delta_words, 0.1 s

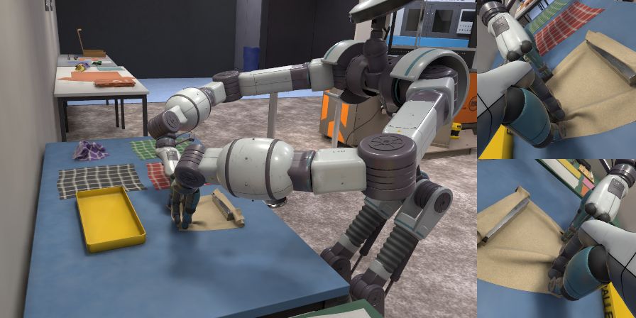R -181 561 1191, -4 99 -9, 36 -7 -93, 0, tips 21 47 154, 30 66 155, 6 64 155. L -137 561 1066, -9 100 4, 37 7 -93, 7, tips 21 -40 153, 30 -67 155, 6 -67 155. Base. Camera 1433, 1 33 94, 100 -4 0

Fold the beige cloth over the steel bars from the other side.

R down 2 near 2 tipaway 0t500506500i500495500m500497500 L left 1 down 4 away 2 tipaway 0 close 7t500494500i500506499m500505500 B500500500
